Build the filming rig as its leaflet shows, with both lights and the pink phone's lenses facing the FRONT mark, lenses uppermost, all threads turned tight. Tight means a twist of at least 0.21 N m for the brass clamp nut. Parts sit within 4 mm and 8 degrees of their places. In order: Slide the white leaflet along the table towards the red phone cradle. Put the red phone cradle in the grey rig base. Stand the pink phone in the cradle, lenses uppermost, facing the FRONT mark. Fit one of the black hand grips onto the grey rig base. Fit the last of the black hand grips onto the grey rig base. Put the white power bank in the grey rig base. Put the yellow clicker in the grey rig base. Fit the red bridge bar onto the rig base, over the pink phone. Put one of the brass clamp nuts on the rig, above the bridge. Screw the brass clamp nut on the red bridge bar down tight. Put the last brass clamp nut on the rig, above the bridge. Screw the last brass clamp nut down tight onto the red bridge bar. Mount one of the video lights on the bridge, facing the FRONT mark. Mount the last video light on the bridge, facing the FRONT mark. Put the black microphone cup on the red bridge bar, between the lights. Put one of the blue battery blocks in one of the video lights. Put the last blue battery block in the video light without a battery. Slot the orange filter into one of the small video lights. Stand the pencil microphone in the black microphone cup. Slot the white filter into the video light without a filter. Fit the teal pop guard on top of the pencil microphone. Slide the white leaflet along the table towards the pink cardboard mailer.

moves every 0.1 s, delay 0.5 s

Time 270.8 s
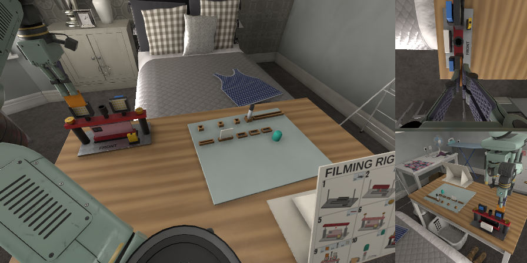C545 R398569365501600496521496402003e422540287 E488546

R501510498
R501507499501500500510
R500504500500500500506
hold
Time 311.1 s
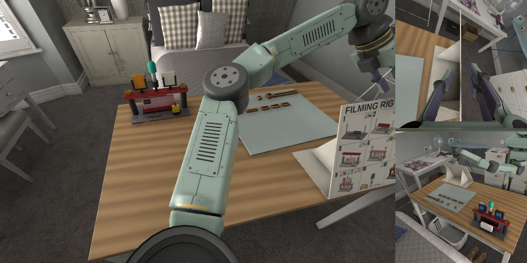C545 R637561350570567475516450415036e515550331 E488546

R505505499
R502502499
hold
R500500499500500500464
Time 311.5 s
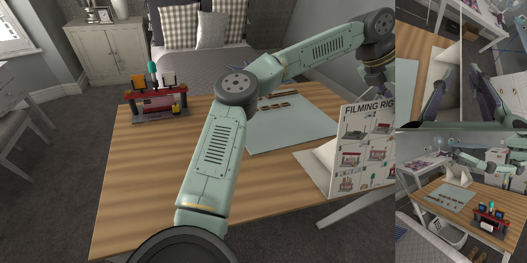C545 R645569347570567475516450415036e521554330 E488546

R500500500
hold
hold
hold
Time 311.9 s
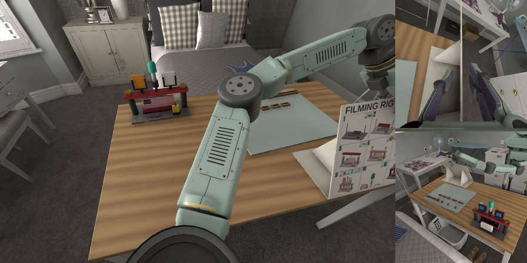C545 R647571346570567475517450415036e523555330 E488546

hold
hold
hold
hold
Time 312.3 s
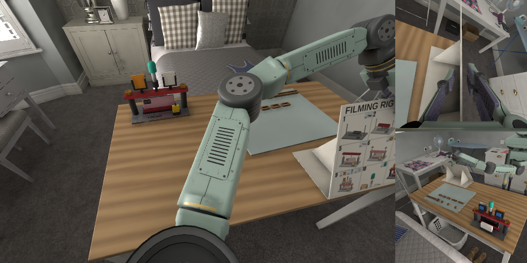C545 R647571346570567475517450415022e523555330 E488546

hold
hold
hold
R499495500
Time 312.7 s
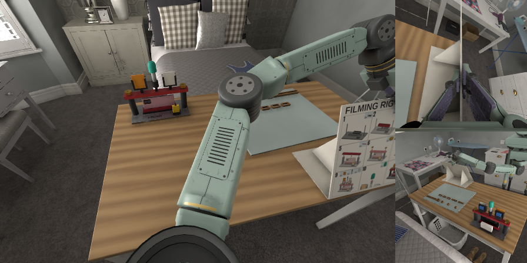C545 R647571346570567475517450415003e523555330 E488546

R496490499
R486490496
R474494494
R463497493
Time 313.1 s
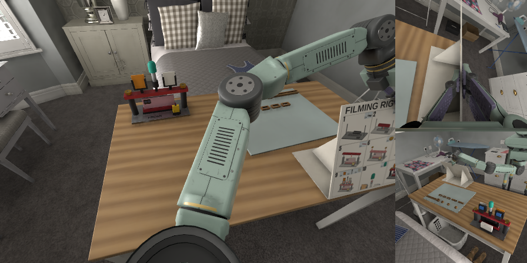C545 R647571346570567475517450415003e523555330 E488546

R459497491
R456498489
R455499489
R456499490
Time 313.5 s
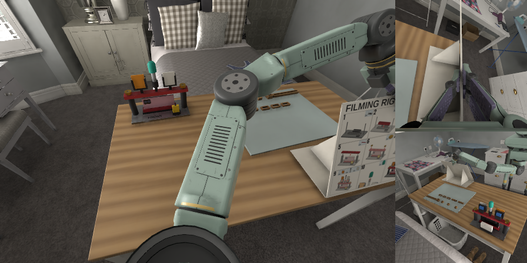C545 R645568345570567475517451414003e520553330 E488546

R456499490
R456498490
R454499490
R451499490
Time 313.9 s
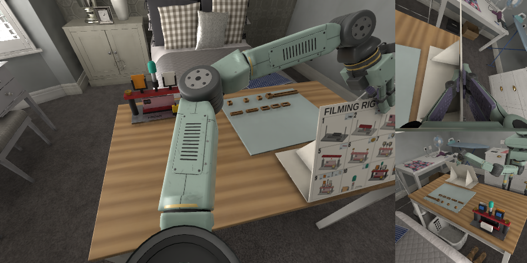C545 R626568341571567476517451414003e501553334 E488546

R449499489
R447499489
R446499489
R447499489
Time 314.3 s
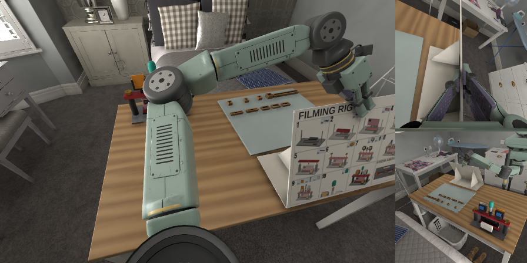C545 R607567337570567476517451414003e482553334 E488546

R447499489
R446499489
R446499489
R447499489
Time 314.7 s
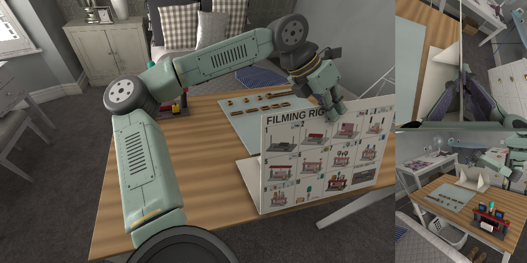C545 R585567333570567476517451414003e462556329 E488546

R447499489
R447499490
R447499490
R446499489
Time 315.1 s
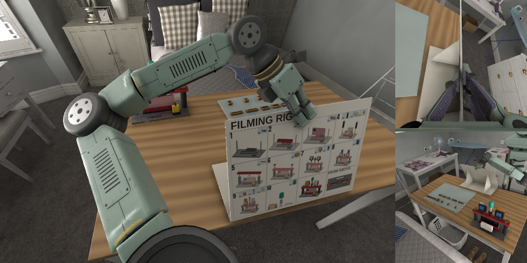C545 R563567329570567476517451414003e443561320 E488546

R447499489
R446499489
R446499489
R447499490
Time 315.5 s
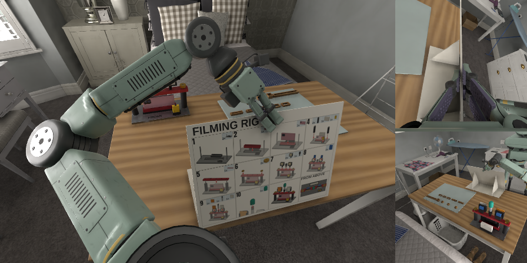C545 R540567324570567476517451414003e427568308 E488546

R447499493e485515466
R448499500
R452499508499499499500
R458500519499498499500
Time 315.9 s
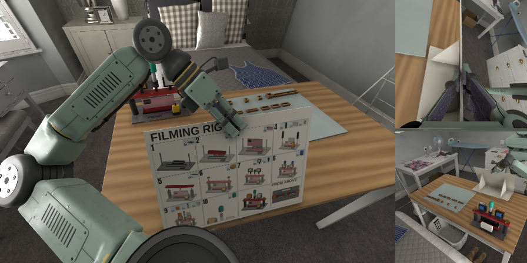C545 R518567320570567476517451414003e416576293 E488546

R462500527500497500500
R467499530500497500500e498487497
R470499531500496500500e497480495
R474500527e498481496
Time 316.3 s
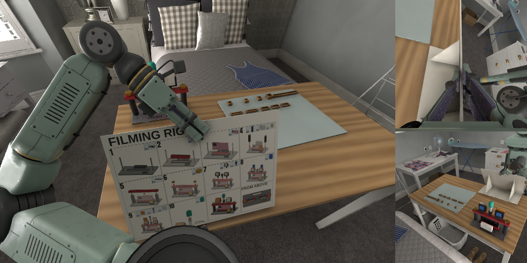C545 R496568319570567475517451414003e409583280 E488546

R479501522500497500500
R486503515
R492505508
R496506504
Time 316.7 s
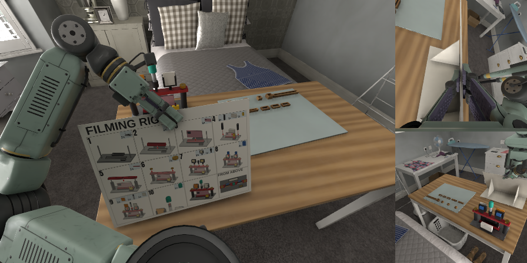C545 R481567330571567478520451415003e408582278 E488546

R499507501
R500505500e498496495
Re498494495
R500500500500500499500
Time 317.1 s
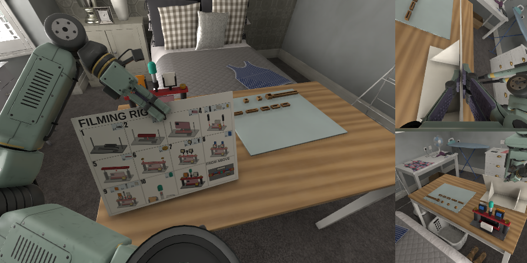C545 R474569338572567481523451416003e408578277 E488546

hold
R500500500500500499524
R500500500
hold
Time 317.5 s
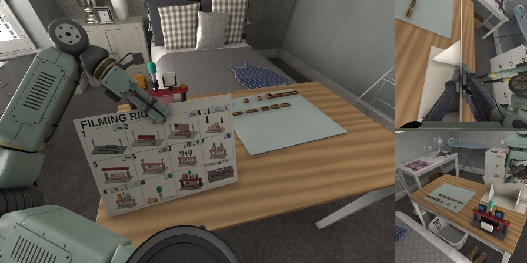C545 R473571338572567480523451416003e408578277 E488546

hold
hold
hold
R499499500500500500510
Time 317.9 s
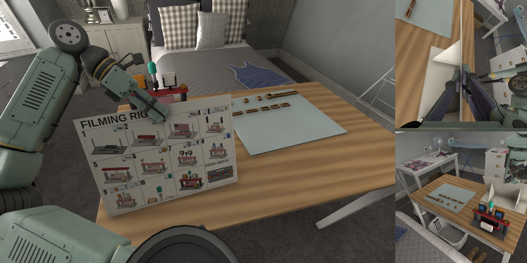C545 R473571338572567480522450416005e408578276 E488546

R492493502
R484485504e499476493
R478480506e500464492
R476477506e502464493
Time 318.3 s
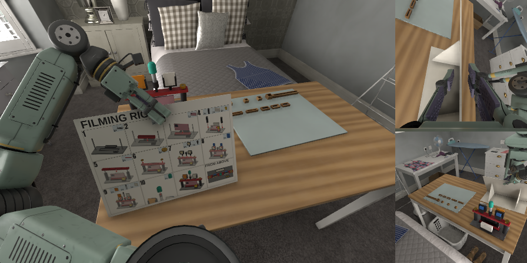C545 R473571338572566480522450416030e408578276 E488546

R477477503e503469495
R479476498500500501530e504468491
R486472485e502473484
R492469471e499481477
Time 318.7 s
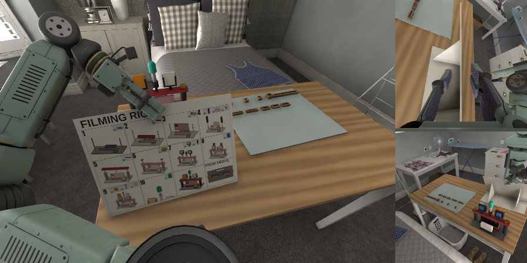C545 R469567339572566480522450416040e408573276 E488546

R495467462e498486472
R496467461e499487472
R499479475
R500493491
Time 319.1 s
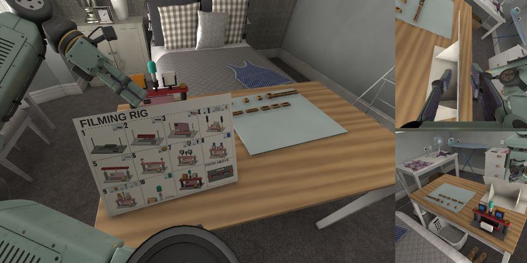C545 R459556340572566480522450416043e409559273 E488546

hold
R500501501500500499500
R500500500
hold
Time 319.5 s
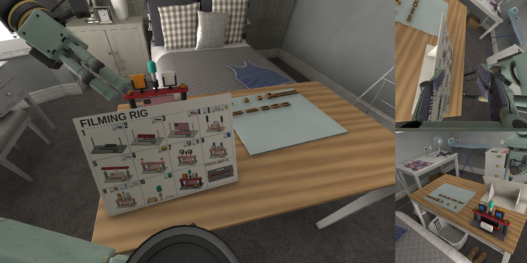C545 R457543325572567481523451416070e408551262 E488546

hold
hold
hold
hold
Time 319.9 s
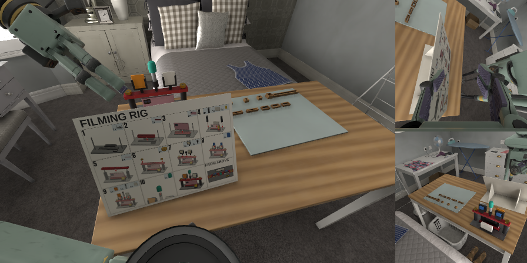C545 R457542324572566480523451416070e408551261 E488546

hold
hold
hold
hold
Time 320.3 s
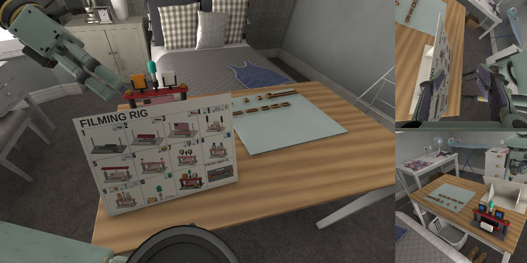C545 R457542324572566480523451416070e408551261 E488546

hold
hold
hold
hold
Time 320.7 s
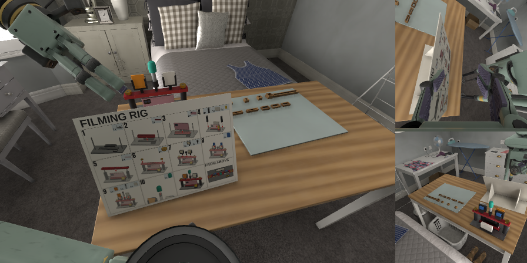C545 R457542324572566480523451416070e408551261 E488546

done
